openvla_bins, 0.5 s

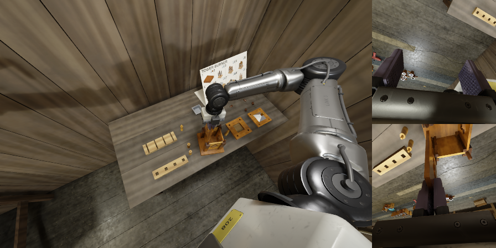R 119 5 600, 3 64 77, 99 -12 7, 5. L -414 226 86, 0 46 89, 76 -57 29, 94. Base. Head -40 63. Camera 1645, 0 -46 -89

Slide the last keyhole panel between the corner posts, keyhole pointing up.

128 132 136 128 127 126 0 128 128 128 128 128 128 255 128 128 128 128 128
